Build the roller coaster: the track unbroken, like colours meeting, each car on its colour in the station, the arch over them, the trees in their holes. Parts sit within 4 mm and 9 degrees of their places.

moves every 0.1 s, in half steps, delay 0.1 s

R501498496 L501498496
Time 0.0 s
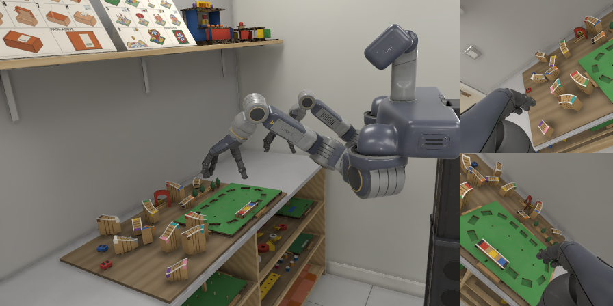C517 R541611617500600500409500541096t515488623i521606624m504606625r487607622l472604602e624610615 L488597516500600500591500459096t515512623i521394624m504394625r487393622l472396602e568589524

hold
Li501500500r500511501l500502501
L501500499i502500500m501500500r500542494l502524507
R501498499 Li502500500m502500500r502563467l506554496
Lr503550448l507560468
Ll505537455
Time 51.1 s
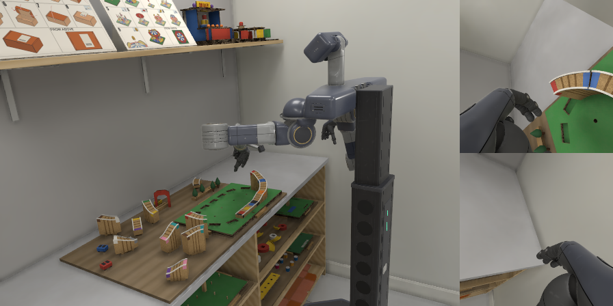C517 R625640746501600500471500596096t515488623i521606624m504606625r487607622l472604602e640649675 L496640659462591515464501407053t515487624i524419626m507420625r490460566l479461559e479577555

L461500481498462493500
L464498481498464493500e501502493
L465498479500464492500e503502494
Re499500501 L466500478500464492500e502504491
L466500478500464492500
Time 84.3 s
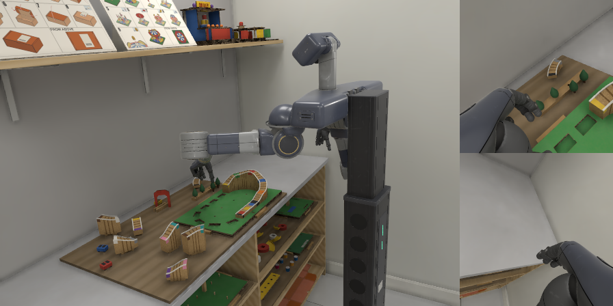C517 R611640719501600500472500596096t515488623i521606624m504606625r487607622l472604602e626649649 L458646640518597518570500428052t515486625i523419626m506419625r490460566l479461559e464578534

L426510439504466498500e509510454
L430510443505464497500e509512457
L433506446505464497500e508512467
L436506445505466497500e507510471
L436508445507466498500
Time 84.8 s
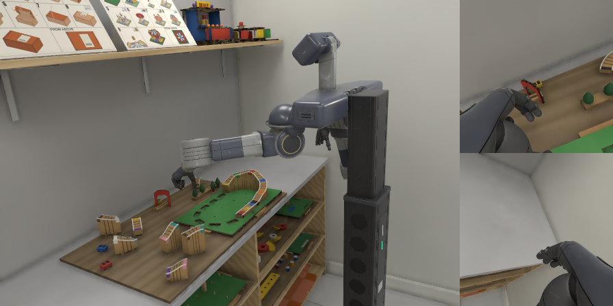C517 R611640719501600500472500596096t515488623i521606624m504606625r487607622l472604602e626649648 L438649624514595528589500455052t515486625i523419626m506419625r490460566l479461559e466581522

L438506447506464500500
L438506447506464500500e506512484
L435508447506464500500
L435508447506466500500
L432508444506466500500e505518491
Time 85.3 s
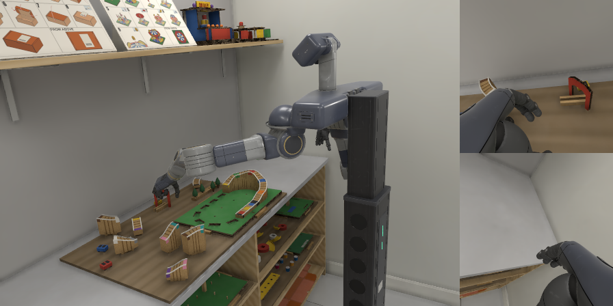C517 R611640719501600500472500596096t515488623i521606624m504606625r487607622l472604602e626650649 L419651610504593537599500488052t515487625i523419626m506419625r490460566l479461559e468585515

L429508442506464500500e503514497
L426512439506466500500e504516496
L429516439506468503500e500520503
L438516447503474503500e499518507
L450520457501480501500e498516511
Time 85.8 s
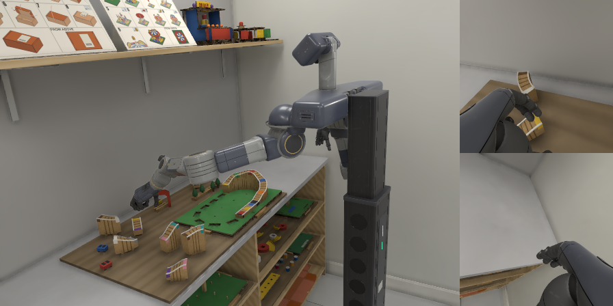C517 R611640719501600500472500596096t515488623i521606624m504606625r487607622l472604602e626649648 L398654594492591541598500520052t515487625i523419626m506419625r490460566l479461559e470590513

L466522472501488501500e499512507
L482522484501496501500
L493510493
hold
L503498500
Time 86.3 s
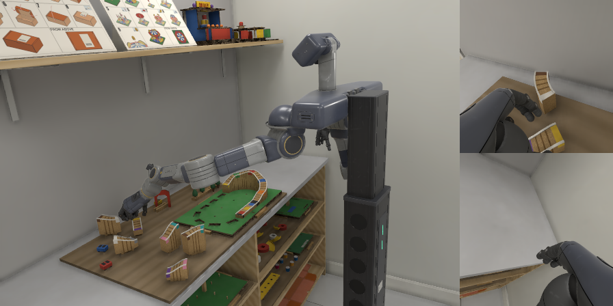C517 R611640719501600500472500596096t515488623i521606624m504606625r487607622l472604602e626650649 L389660587488590542596500529052t515487625i523419626m506419625r490460566l479461559e470593514

hold
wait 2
L501512499
L501526499
L501540499
L501548499t500495500i500504500m500504500
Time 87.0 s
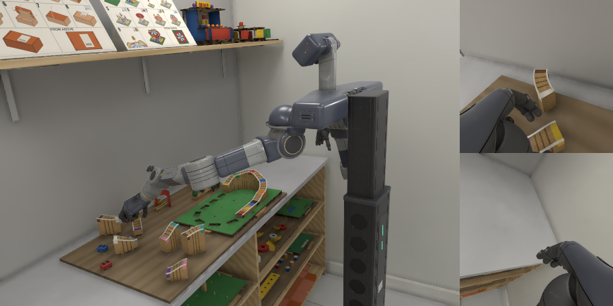C517 R611640719501600500472500596096t515488623i521606624m504606625r487607622l472604602e626650649 L389662587487590541596500529052t515487625i523419626m506419625r490460566l479461559e470595515

L501538499t500487500i500512500m500512500
L501522499i500512500m500512500e500508508
L501510499t500496500i500502499m500505500
Lt500496499i500503499m500501499
Lt500490497i500505498m500503498r500500497l500500498
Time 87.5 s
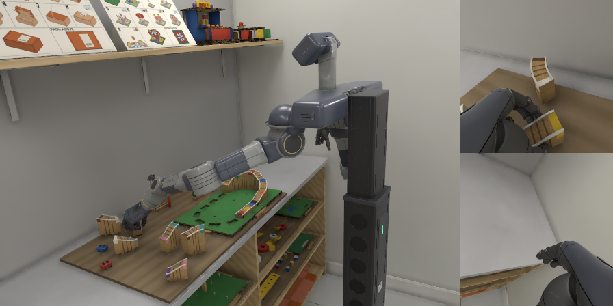C517 R611640719501600500472500596096t515488623i521606624m504606625r487607622l472604602e626649648 L389671587487590542596500529033t515478625i524429626m507429625r490460566l479461559e470600517

Lt500486496i499508498m499505498l501500497
Lt500488497i499507499r500500497
Lt501487497i499507499m500506499r500500497l501499497
Lm500506499r500500497
L503498497r500500497l500500498
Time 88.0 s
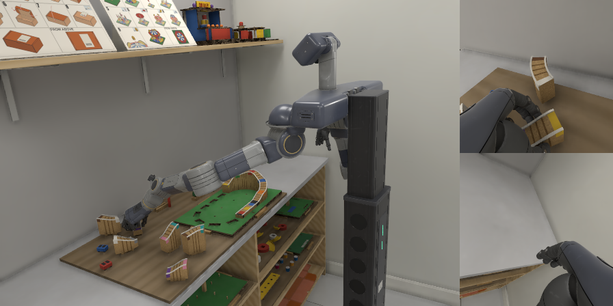C517 R611640719501600500472500596096t515488623i521606624m504606625r487607622l472604602e626649648 L389671587487590541596500529031t515475624i524430625m506429624r491460562l479461556e470600517

L501492499r500500497l500500498
L501484499
L503470500
L503462500r499499499l500499498
L501474499
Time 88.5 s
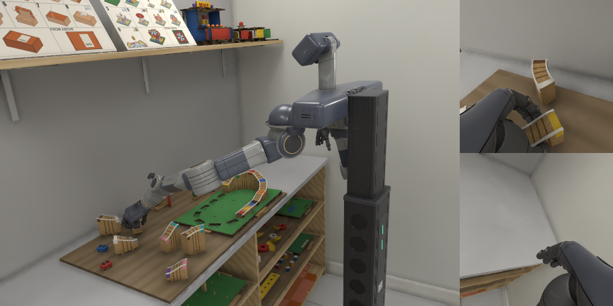C517 R611640719501600500472500596096t515488623i521606624m504606625r487607622l472604602e626649648 L389668587487590541596500529031t515476624i524430625m506430625r491460558l479460553e470598516

L501490499
Lr500499499l500499499
hold
L504498501
L516498512500502500500r500498499
L530496524500506500500e499496501
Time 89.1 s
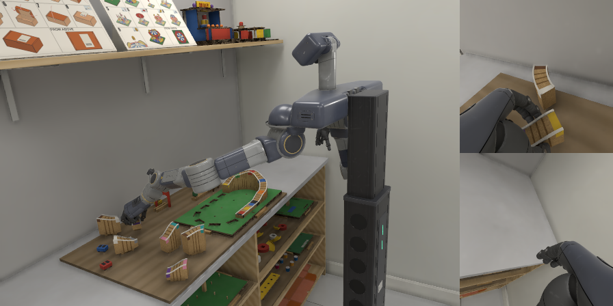C517 R611640719501600500472500596096t515488623i521606624m504606625r487607622l472604602e626649648 L389665587487590541596500529031t515476624i524430625m506430625r490459557l478458551e470597515

L546494536500510500500e500492497
L558494546500514500500e499498501
L570494557500518500500e497500506
L577492564500522500500e497500506
L579492565500524500500e496502510
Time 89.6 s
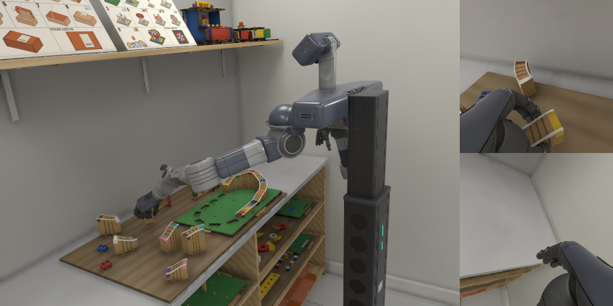C517 R611640719501600500472500596096t515488623i521606624m504606625r487607622l472604602e626649648 L403664598492590543598500519031t515476624i524430625m506430625r490457556l478458551e470596515

L580492567500526500500e494500516
L580494567500526500500e493500520
L580494567501528501500e491500525
L577492567501528501500e491500525
L577492567500528500500e489498533
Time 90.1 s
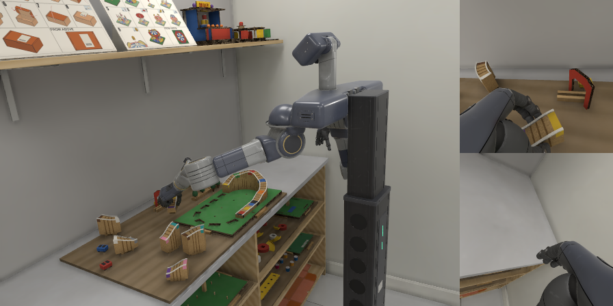C517 R611640719501600500472500596096t515488623i521606624m504606625r487607622l472604602e626649648 L425662617502590543600501494031t515476624i524430625m506430625r490457556l478458551e468596519

L579492565500528500500e489498536
L580492567500528500500e488494543
L580492567500528500500e490498547
L580494567500526500500e491502551
L579496565500524500500e493504556
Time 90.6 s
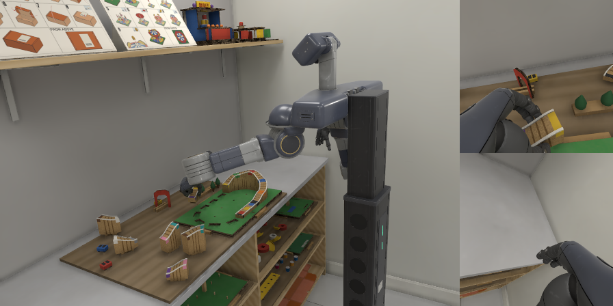C517 R611640719501600500472500596096t515488623i521606624m504606625r487607622l472604602e626649648 L447660636513590541595501468031t515476624i524430625m506430625r490457556l478458551e466596529

L577496567500522500500e495504560
L574502564501520501500e499510564
L568510559501516501500e502512561
L552518547501510499500
L537522533t500488497i499508498
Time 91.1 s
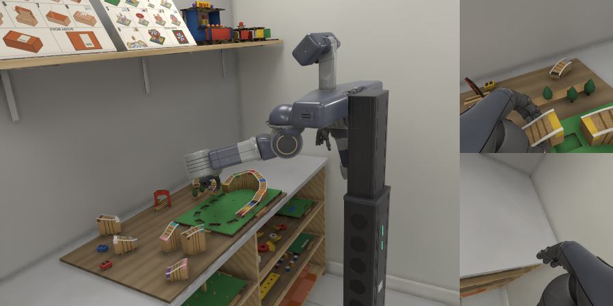C517 R611640719501600500472500596096t515488623i521606624m504606625r487607622l472604602e626649648 L468661654520591537586502450031t515476624i524430625m506430625r490457556l478458551e465597546

L522520520500502500500
L510514509
L506508503501500501500
hold
L500498497
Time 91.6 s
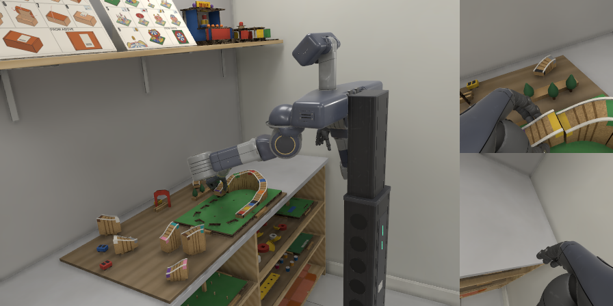C517 R611640719501600500472500596096t515488623i521606624m504606625r487607622l472604602e626649649 L474666660521590537585502448031t514476624i523430625m506430625r490457556l478458551e467602552

hold
hold
hold
L500500500499498499500
L501500501499496499500
L503502500
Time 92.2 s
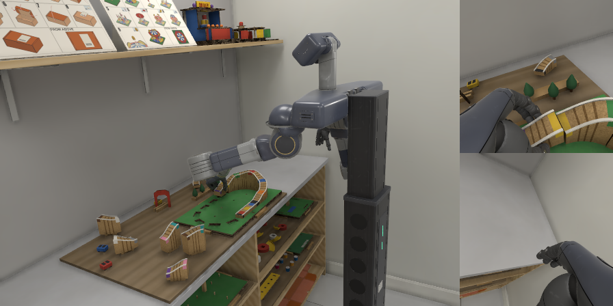C517 R611640719500600500472500596096t515488623i521606624m504606625r487607622l472604602e626649649 L474666660521591537586501449031t514476624i523430625m506430625r490457556l478458551e466602552

L503504500t502488498
L501506499
L501508499
L500510497
L503512497
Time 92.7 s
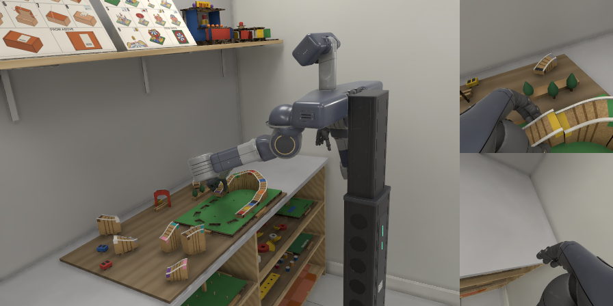C517 R611640719500600500472500596096t515488623i521606624m504606625r487607622l472604602e626649649 L474667660521590537586501449031t515476624i523431625m506430625r490457556l478458551e467603553

L503512497e500498506
L503512500e500498506
Le502502507
L501500499
hold
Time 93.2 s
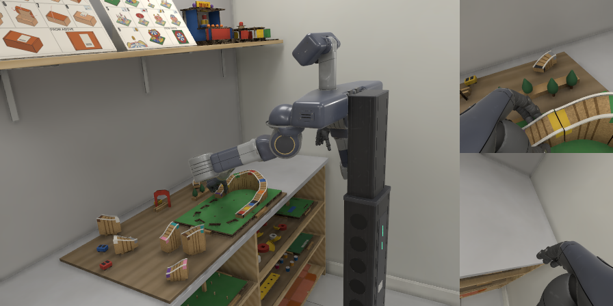C517 R611640719501600500472500596096t515488623i521606624m504606625r487607622l472604602e626649649 L474669660521591537586501449031t515476624i523431625m506430625r490457556l478458551e467604554

hold
Lt501490498i500505499m500504499
Lt500497500i500502500m500501500
Lt500501500i500499500m500499500
Lt500502500i500498500m500498500
Lt500503500i500497500m500497500
hold
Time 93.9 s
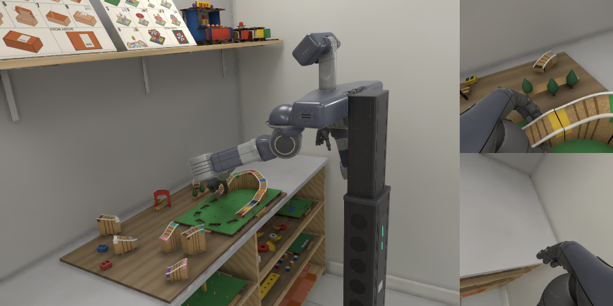C517 R611640719500600500472500596096t515488623i521606624m504606625r487607622l472604602e626649648 L474669660521591537586501449036t515479624i524428625m506428625r490457556l478458551e467604553

Lt500502500r500500501l500500501
Li500499500m500499500r500500503l500501504
L500496497t500504500i500496500m500496500r500501503l501503504
L500484497i500496500r500502506l500501504
L498470496r500501504l500500503
L491458486499496501500r499500504l500500503
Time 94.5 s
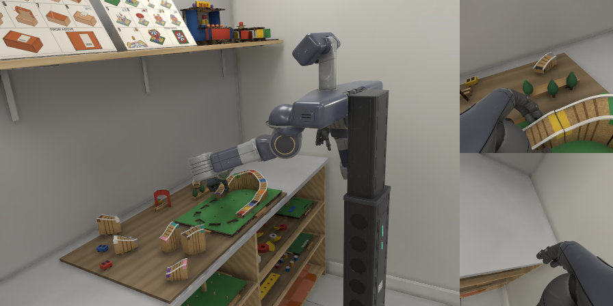C517 R611640719501600500472500596096t515488623i521606624m504606625r487607622l472604602e626649648 L474667660521591537586501449045t515483624i524423625m506423625r490459561l478460555e467603553

L479452473499492501500t500504500i500496500m500496500r500500502
L459460450497484500500r500500502l500500502e489472458
L439474427496478502500r500500502e491474444
L434482414495474503500t500501500l501500501e495480437
L436484410493470502500r500501501e499486438
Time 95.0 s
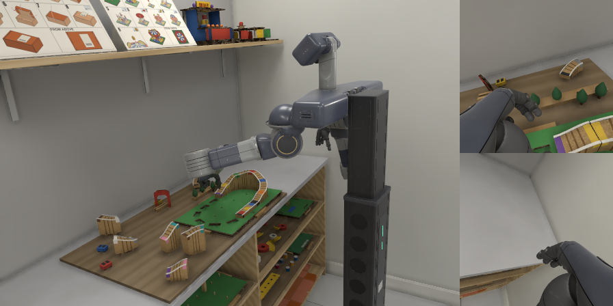C517 R611640719500600500472500596096t515488623i521606624m504606625r487607622l472604602e626649648 L463658648514592537592501462053t515487624i524419625m506419625r490459565l478460559e465596544

L440486408493466502500e503486443
L444488410493464502500e504486447
L450488412492464500500e505484453
L454488413492464500500l500500501e506488460
L459486414493464499500e508488461
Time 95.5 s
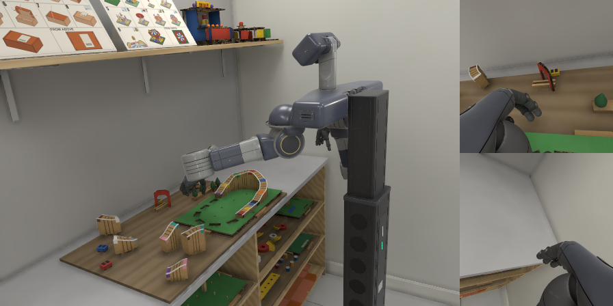C517 R611640719500600500472500596096t515488623i521606624m504606625r487607622l472604602e626649648 L446654623501594533600501494053t515487624i524419625m506419625r490460566l479461559e465592528

L464488417493462499500e507486466
L469488418493462499500e507486471
L472488418491464498500e507488477
L476488419491464498500e508492473
L480490420491464498500e509494475
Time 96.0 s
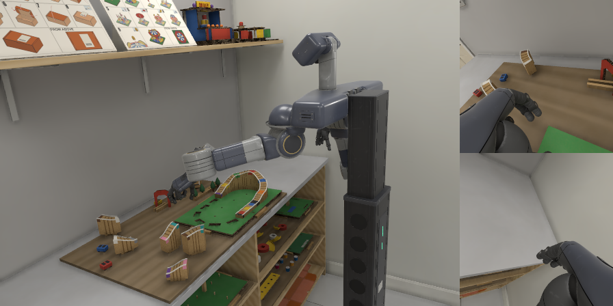C517 R611640719501600500472500596096t515488623i521606624m504606625r487607622l472604602e626649649 L436651600492596525596500529053t515487624i524419625m506419625r490460566l479461560e468589518

L483490420491464498500e509490475
L484490419493462496500e509486475
L487488419493462496500
L491488417493464496500
L494488417494464495500
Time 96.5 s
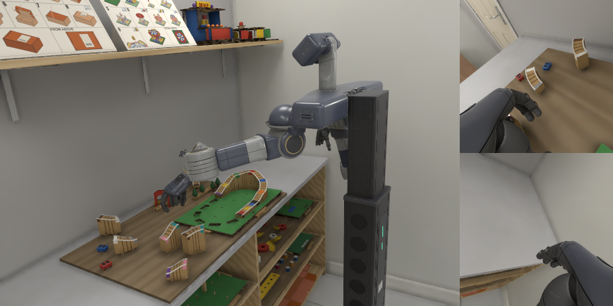C517 R611640719501600500472500596096t515488623i521606624m504606625r487607622l472604602e626649649 L431649577488598515579500561053t515487624i524419625m506419625r490460566l479461560e470586510

L498488415494462495500e515494471
L500490414494462495500e517490469
L502490411495464493500e520490469
L506488409495464493500e524494465
L509488406495464493500e529494459
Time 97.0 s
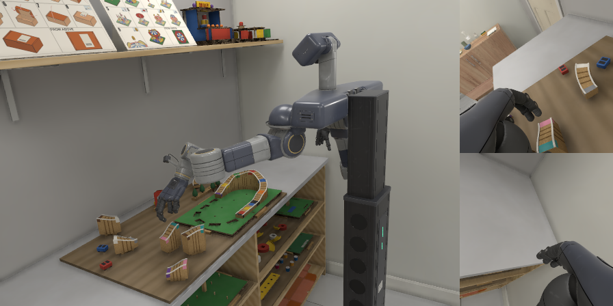C517 R611640719501600500472500596096t515488623i521606624m504606625r487607622l472604602e626649649 L431646553490599506553500585053t515487624i524419625m506419625r490460566l479461560e476585501

L513488402497464495500e530476460
L518488396498464493500e536462460
L524492395498464493500e540456458
L527498395498466493500e543460461
L530514398498468493500e545482462
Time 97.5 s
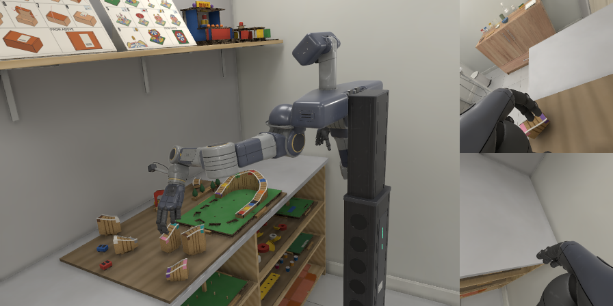C517 R611640719501600500472500596096t515488623i521606624m504606625r487607622l472604602e626649648 L435643525495600502521500598053t515487624i524419625m506419625r490460566l479461560e486578489

L530532406498472493500e542506465
L525546431500478494500e529520477
L517554457498482496500
L509546478499488499500
L504534493
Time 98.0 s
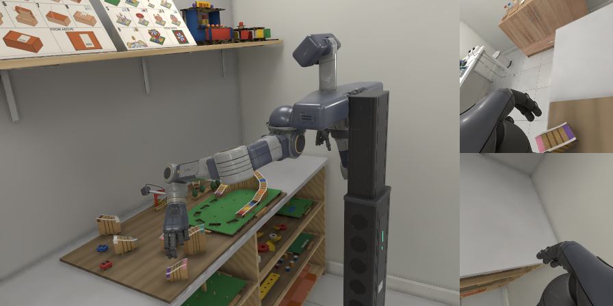C517 R611640719501600500472500596096t515488623i521606624m504606625r487607622l472604602e626650649 L442654506500600500499500600054t515487624i524419625m506419625r490460566l479461560e495579482

L503518497
L503504500500500500500
L503498500
hold
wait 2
L501514499
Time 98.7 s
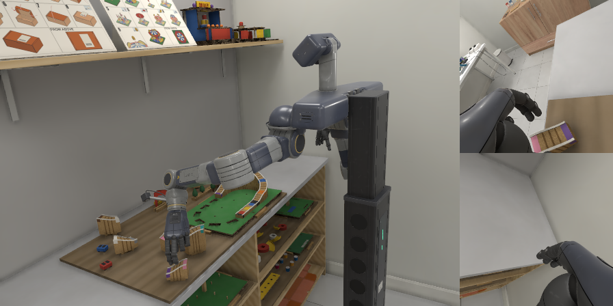C517 R611640719501600500472500596096t515488623i521606624m504606625r487607622l472604602e626650649 L442658505500600500498500600054t515487624i524419625m506419625r490460566l479461560e494582482

L501530499
L503544500e490518508
Re497496495 L501550499t500496500i500504500m500504500e490522508
L501540499t500488500i500512500m500512500
L503524500t500488500i500512500m500512500
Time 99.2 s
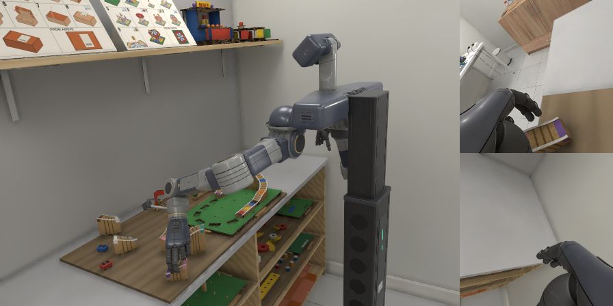C517 R611640719501600500472500596096t515488623i521606624m504606625r487607622l472604602e626649649 L442667505500600500498500600052t515487624i524420625m506420625r490460566l479461560e493587483

L503510500t500489500i500510500m500511500
Lt500498500i500501500m500501500l500500499
Lt501493498i499502499m500502499r500500498l500500498
Lt501487496i499505498m499504497r500500497l501500497
Lm499505498r500500497
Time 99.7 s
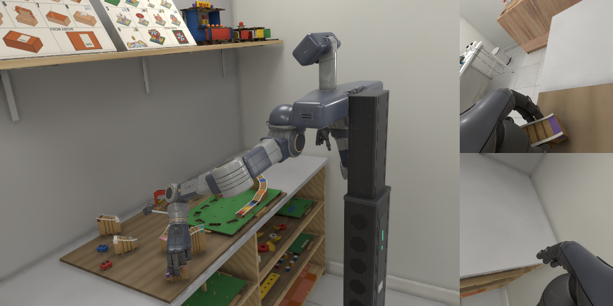C517 R611640719501600500472500596096t515488623i521606624m504606625r487607622l472604602e626649648 L442670505500600500498500600032t515477624i524430625m507430625r490460565l479460558e493589483

Lt501486497i499508499m500507498r500500497l501500497
Lr500500497
Lr500500497l500500498
L503494500r500500497l500500498
L500484500
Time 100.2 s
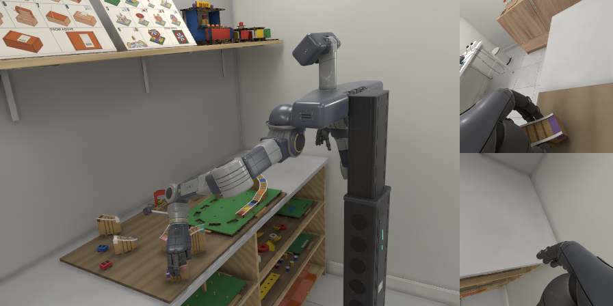C517 R611640719501600500472500596096t515488623i521606624m504606625r487607622l472604602e626649649 L442670505500600500498500600031t515476624i523431625m507430625r490460560l479460555e493589483

L500470500r500499498l500499498
L503464500
L504474498
Lr499499499l500499498
hold
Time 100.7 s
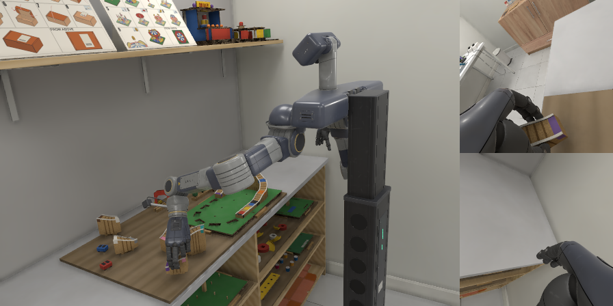C517 R611640719501600500472500596096t515488623i521606624m504606625r487607622l472604602e626649649 L442664505500600500498500600031t515476624i523431625m507430625r490459558l479459552e494586482

hold
L500484500503504500500t501487497r500499499
L501466499506508500500
Re500500500 L503452497513510501500e529466480
L501444499521514500500e542464474
